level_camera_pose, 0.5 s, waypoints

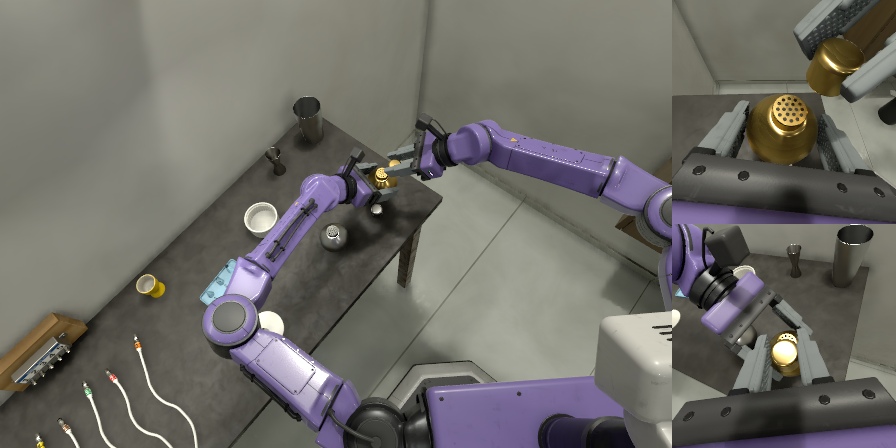R 45 829 519, -79 59 19, 23 0 97, 31. L 19 909 524, 66 60 46, 57 0 -82, 77. Camera 1829, -10 91 41, 99 11 0
R511707380421559519523500597031 L505727381566560546557500418077

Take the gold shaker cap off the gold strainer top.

R512710381422559520525500597000 L503728383566560546557500418067
